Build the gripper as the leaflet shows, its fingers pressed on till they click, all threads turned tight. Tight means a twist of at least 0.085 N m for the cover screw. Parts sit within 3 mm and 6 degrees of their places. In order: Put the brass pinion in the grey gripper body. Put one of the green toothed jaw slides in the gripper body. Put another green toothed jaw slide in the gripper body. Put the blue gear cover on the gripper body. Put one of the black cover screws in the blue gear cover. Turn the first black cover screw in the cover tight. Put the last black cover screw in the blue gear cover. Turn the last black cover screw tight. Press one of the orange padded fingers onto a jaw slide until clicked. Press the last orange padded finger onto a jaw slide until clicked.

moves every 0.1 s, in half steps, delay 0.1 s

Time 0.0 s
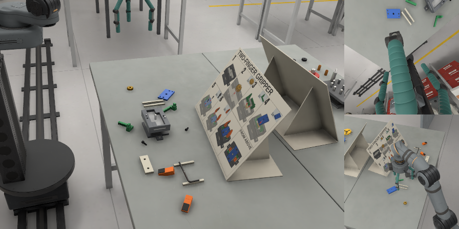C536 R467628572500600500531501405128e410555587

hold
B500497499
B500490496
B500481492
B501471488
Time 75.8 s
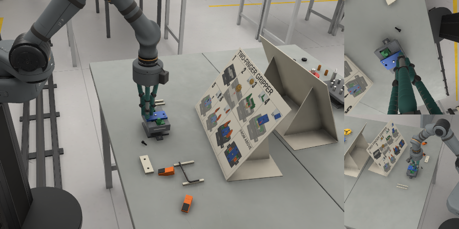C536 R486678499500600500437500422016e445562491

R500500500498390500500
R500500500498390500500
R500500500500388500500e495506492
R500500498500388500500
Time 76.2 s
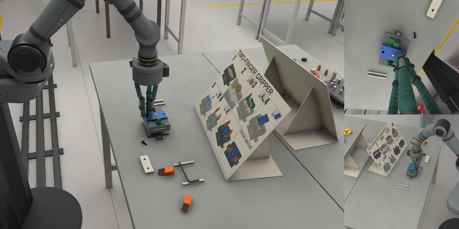C536 R487678499500600500504500400016e445563490

R500500498500390500500
R500500500498390500500
R500500502498390500500
R500500500498390500500
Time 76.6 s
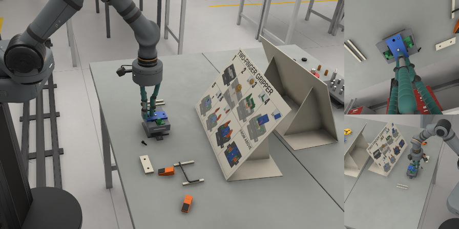C536 R486678499500600500577500436016e444563490

R500500500500390502500
R502500500500390502500
R502500500500390500500
R498500500498390500500
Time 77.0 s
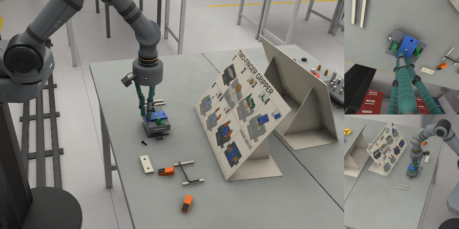C536 R487678499500600500599500513016e444563490

R498500500498390500500
R500500500500390500500
R500500500500390500500
R500500500500396500500
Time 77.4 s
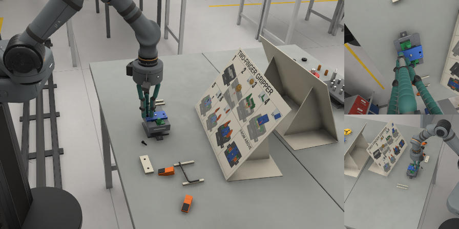C536 R486678499500600500549500587016e444564489

R500500500500434500500
R500500500500476500500
hold
hold
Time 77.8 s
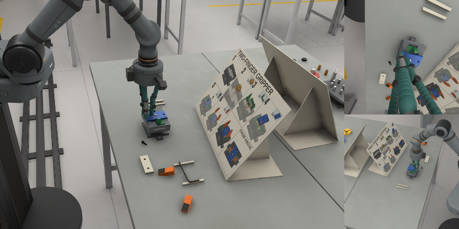C536 R486678499500600500521500598016e444564489

R500500500500546500484e498504498
R500500500500592500500
R500500500500610500500
R500500500500612500500
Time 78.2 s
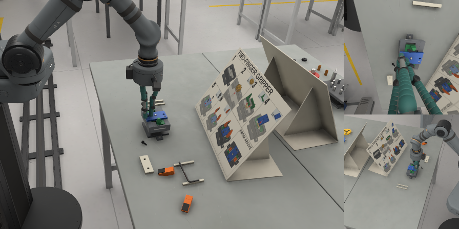C536 R487678499500600500561500580010e444564489

R500500502500612500500
R500498502502612500500
R500498502502610500500
R500498502502610500500e500502498
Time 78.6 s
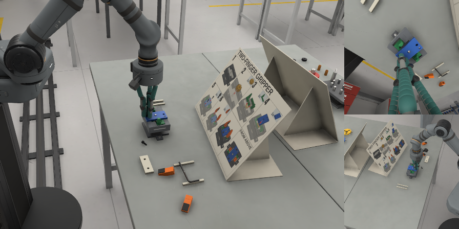C536 R487678499500600500600500508009e444563490

R500498502500610500500
R498498502502610500500
R500498502502610500500
R500498502502610500500
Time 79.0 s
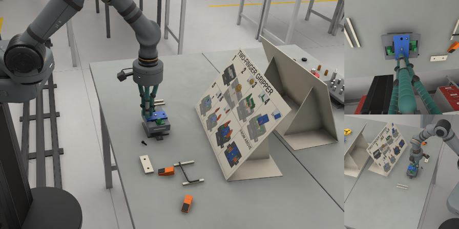C536 R487678499500600500574500432009e445563490

R500498502500612500500
R498498502500610500500
R498498502502610498500
R498498502502612498500e496500496
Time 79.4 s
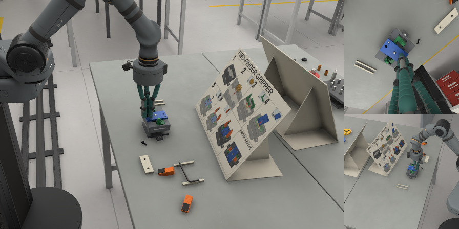C536 R487678499500600500490500401009e445562491

R500498502502610500500
R500498502502610500500
R500498502502610500500
R500498502502610500500
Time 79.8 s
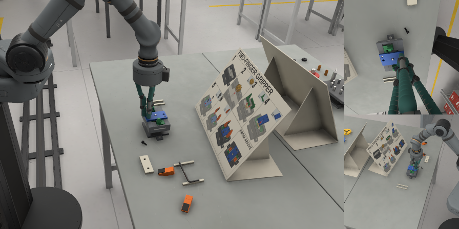C536 R487678499500600500427500432009e445562490

R498498502500612500500
R498498502500612500500
R498498502500610500500
R498498502502612500500
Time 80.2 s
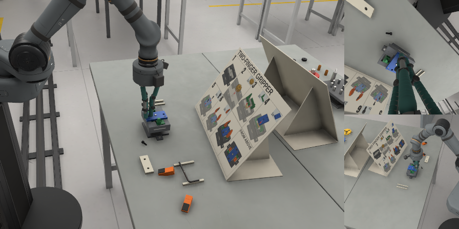C536 R487678499500600500402500519009e446562491

R500498502502610500500
R500498502500610500500e498500500
R500498502500610500500
R498498502502604500500
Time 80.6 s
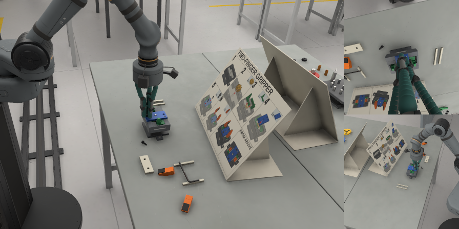C536 R487678499500600499439500579009e446561492

R500500500500456500500
hold
hold
hold
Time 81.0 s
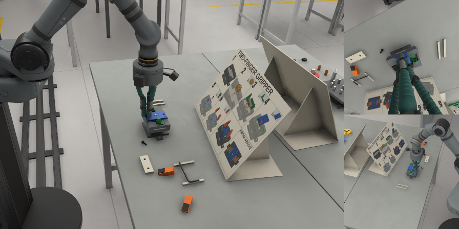C536 R487678499500600499432500574008e446561492

hold
R500500500500500500511
hold
hold
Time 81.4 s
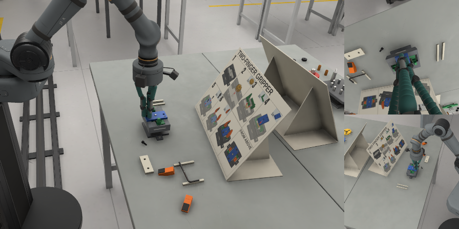C536 R487678499500600500432500573012e446561492

hold
hold
hold
R500482498500498500500
R500466496500490500504
